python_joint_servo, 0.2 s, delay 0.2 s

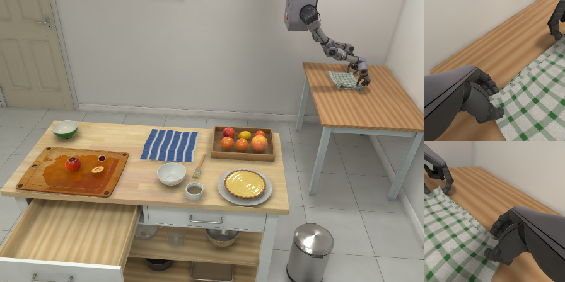R joints 34 -10 40 21 -49 -20, 594 -77 41, -20 27 -94, 93 35 -10, 34, tips 15 23 124, 23 71 125, 5 71 125, -11 40 66, -27 38 60. L joints 30 -4 46 13 -50 -12, 590 175 31, -19 -16 -97, -97 20 15, 33, tips 15 -23 124, 23 -71 125, 5 -71 125, -11 -40 66, -27 -37 59. Torso joints 574. Base. Camera -598 -2933 1452, -1 81 -58, 100 3 2
right.servo_j([0.594, -0.167, 0.694, 0.364, -0.857, -0.352])
right.gripper.move(0.034)
right.move_thumb(0.015, 0.023, 0.124)
right.move_index(0.023, 0.071, 0.125)
right.move_middle(0.005, 0.071, 0.125)
right.move_ring(-0.011, 0.040, 0.066)
right.move_little(-0.027, 0.038, 0.060)
left.servo_j([0.520, -0.073, 0.811, 0.225, -0.879, -0.205])
left.gripper.move(0.033)
left.move_thumb(0.015, -0.023, 0.124)
left.move_index(0.023, -0.071, 0.125)
left.move_middle(0.005, -0.071, 0.125)
left.move_ring(-0.011, -0.040, 0.066)
left.move_little(-0.027, -0.037, 0.059)
torso.move(0.574)
base.move(0.000, 0.000, 0.000)

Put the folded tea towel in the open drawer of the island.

right.servo_j([0.508, -0.165, 0.940, 0.364, -0.927, -0.370])
right.gripper.move(0.043)
right.move_thumb(0.015, 0.017, 0.124)
right.move_index(0.024, 0.076, 0.125)
right.move_middle(0.005, 0.077, 0.125)
right.move_ring(-0.012, 0.040, 0.066)
right.move_little(-0.027, 0.038, 0.059)
left.servo_j([0.414, -0.071, 1.065, 0.230, -0.878, -0.227])
left.gripper.move(0.044)
left.move_thumb(0.015, -0.017, 0.124)
left.move_index(0.023, -0.076, 0.125)
left.move_middle(0.005, -0.076, 0.125)
left.move_ring(-0.012, -0.040, 0.066)
left.move_little(-0.027, -0.038, 0.059)
